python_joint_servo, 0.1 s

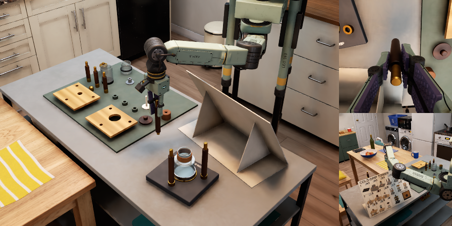R joints -12 106 85 64 77 102 -24, 803 -227 972, 0 0 -100, -49 -87 0, 18. Torso joints 613. Base. Camera 1906 274 1828, -75 -31 -58, -37 93 -1
arm.servo_j([-0.210, 1.859, 1.477, 1.116, 1.346, 1.777, -0.426])
arm.gripper.move(0.018)
torso.move(0.613)
base.move(0.000, 0.000, 0.000)

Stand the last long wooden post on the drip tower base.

arm.servo_j([-0.242, 1.852, 1.491, 1.019, 1.370, 1.783, -0.293])
arm.gripper.move(0.011)
